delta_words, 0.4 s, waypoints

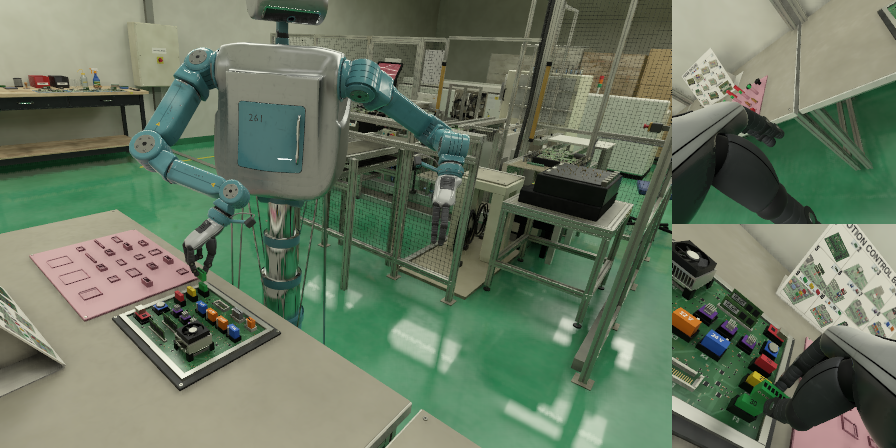R -327 550 964, -5 100 -4, -76 -6 -65, 1, tips 15 35 124, 16 56 125, 6 45 62. L 277 392 955, 0 100 0, 21 0 98, 96, tips 15 12 123, 21 -106 124, 4 -106 125. Base. Camera 622, 2 38 93, 100 -6 0

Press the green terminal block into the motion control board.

R right 64 down 16 near 56 ccw 3 close 1t501513496i502488495m500500500 L right 0 tipaway 0
